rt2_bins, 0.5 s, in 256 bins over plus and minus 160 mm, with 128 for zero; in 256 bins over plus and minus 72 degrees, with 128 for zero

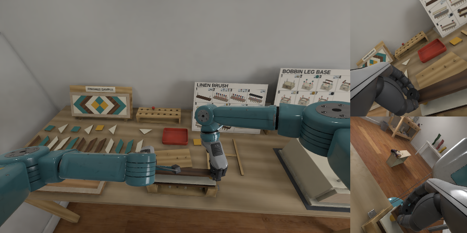R 391 -128 922, 0 0 -100, -96 -28 0, 19, tips 16 29 125, 21 64 125, 4 62 125. L 391 109 923, 0 -1 -100, -95 -32 0, 19, tips 12 -29 124, 21 -64 125, 4 -62 124. Base. Camera 134 5 1425, 74 4 -67, 5 -100 0

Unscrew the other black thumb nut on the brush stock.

0 128 128 128 128 128 139 244 128 128 128 128 128 128 128 128 128 127 130 128 128 128 139 244 129 128 128 128 128 128 128 128 128 128 128 128
